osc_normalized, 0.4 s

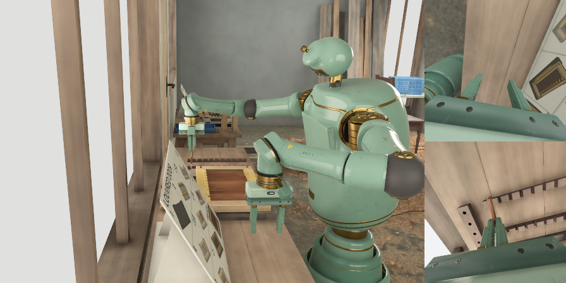R 586 -383 70, -1 2 -100, -100 4 1, 5. L 399 362 84, 0 0 -100, 100 1 0, 56. Base. Camera 598 1220 553, -6 -96 -27, -100 6 2

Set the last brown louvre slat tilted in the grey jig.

[-0.252, 0.426, 0.101, 0.198, 0.203, -0.553, 1.00, 0.000, 0.000, 0.000, 0.000, 0.000, 0.000, -0.02, 0.000, 0.000, 0.000]
